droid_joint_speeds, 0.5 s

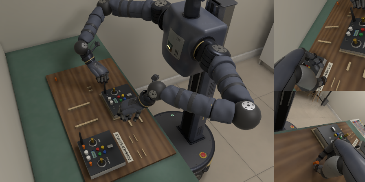R joints 83 50 -99 96 125 -68 -86, 441 -163 32, -3 4 -100, -50 87 5, 0, tips 15 37 124, 16 57 125, 7 44 66, -10 40 59, -21 40 53. L joints 103 72 -105 128 77 -51 25, 456 214 138, 0 0 -100, -81 59 0, 23, tips 15 -28 125, 23 -66 126, 7 -66 125, -10 -40 66, -22 -39 60. Torso joints 632. Base. Camera 764 894 1018, -32 -64 -69, -90 44 1

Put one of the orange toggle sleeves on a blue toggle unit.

[0.28, 0.06, 0.05, 0.10, 0.14, -0.18, 0.17, 1.00, 0.000, 0.000, 0.000, 0.000, 0.000, 0.000, 0.000, 0.001, -0.003, -0.001, 0.002, -0.002, -0.001, 0.002, -0.002, 0.00, 0.00, 0.00, 0.00, 0.00, 0.00, 0.00, 0.77, 0.000, 0.000, 0.000, 0.000, 0.000, 0.000, 0.000, 0.000, 0.000, 0.000, 0.000, 0.000, 0.000, 0.000, 0.000, -0.001, 0.000, 0.000, 0.000]
